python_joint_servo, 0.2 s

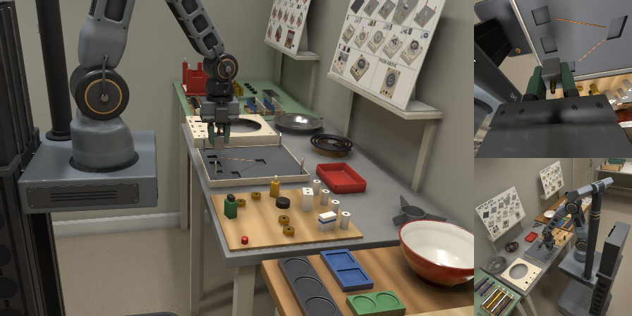R joints -16 8 139 -1 33 -73, 343 77 104, 0 -1 -100, 100 0 0, 28. Torso joints 547. Base. Camera 178 -964 501, 19 90 -40, 98 -19 5
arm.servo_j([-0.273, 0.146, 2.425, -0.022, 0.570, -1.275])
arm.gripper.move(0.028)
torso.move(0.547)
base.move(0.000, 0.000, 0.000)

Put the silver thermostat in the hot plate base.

arm.servo_j([-0.331, 0.235, 2.419, 0.001, 0.484, -1.277])
arm.gripper.move(0.000)
base.move(0.000, 0.000, 0.001)
